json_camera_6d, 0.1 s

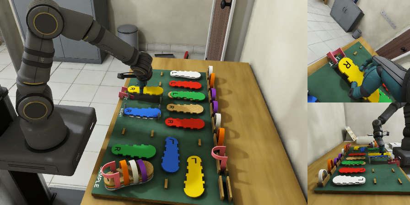R -48 -49 1020, -3 79 62, 10 -61 79, 22, tips 13 15 91, 14 62 92, 5 37 55. Base. Camera 650, 1 -79 -61
{"arm": {"position": [-0.048, -0.049, 1.020], "rotation": [-0.994, -0.085, 0.066, 0.104, -0.610, 0.785], "gripper": 0.022, "thumb": [0.013, 0.015, 0.091], "index": [0.014, 0.062, 0.092], "middle": [0.005, 0.037, 0.055]}, "base": [0.000, 0.000, 0.000]}

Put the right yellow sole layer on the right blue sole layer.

{"arm": {"position": [-0.054, -0.006, 0.968], "rotation": [-0.994, -0.098, 0.057, 0.104, -0.602, 0.792], "gripper": 0.007, "thumb": [0.013, 0.018, 0.090], "index": [0.014, 0.057, 0.090], "middle": [0.005, 0.037, 0.056]}, "base": [0.000, 0.000, 0.000]}
